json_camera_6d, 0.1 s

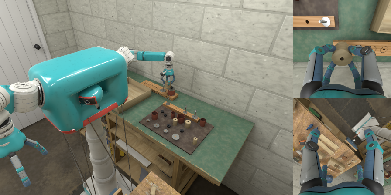R -365 194 506, -4 86 51, 68 -35 64, 126, tips 0 -73 123, 72 0 123, 0 72 123, -72 0 123. L 170 -122 1434, 1 82 57, -100 4 -4, 44, tips 0 28 123, 29 0 123, 0 -29 123, -28 0 123. Base. Camera 901, -1 -82 -58
{"right": {"position": [-0.365, 0.194, 0.506], "rotation": [-0.734, -0.377, 0.566, 0.678, -0.353, 0.644], "gripper": 0.126, "thumb": [0.000, -0.073, 0.123], "index": [0.072, 0.000, 0.123], "middle": [0.000, 0.072, 0.123], "ring": [-0.072, 0.000, 0.123]}, "left": {"position": [0.170, -0.122, 1.434], "rotation": [0.052, 0.571, -0.820, -0.999, 0.039, -0.036], "gripper": 0.044, "thumb": [0.000, 0.028, 0.123], "index": [0.029, 0.000, 0.123], "middle": [0.000, -0.029, 0.123], "ring": [-0.028, 0.000, 0.123]}, "base": [0.000, 0.000, 0.000]}

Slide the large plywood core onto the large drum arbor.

{"right": {"position": [-0.365, 0.194, 0.506], "rotation": [-0.734, -0.377, 0.566, 0.678, -0.354, 0.644], "gripper": 0.126, "thumb": [0.000, -0.073, 0.123], "index": [0.072, 0.000, 0.123], "middle": [0.000, 0.072, 0.123], "ring": [-0.072, 0.000, 0.123]}, "left": {"position": [0.157, -0.150, 1.476], "rotation": [0.052, 0.573, -0.818, -0.999, 0.039, -0.036], "gripper": 0.029, "thumb": [0.000, 0.017, 0.119], "index": [0.013, 0.000, 0.117], "middle": [0.000, -0.012, 0.117], "ring": [-0.012, 0.000, 0.117]}, "base": [0.000, 0.000, 0.000]}
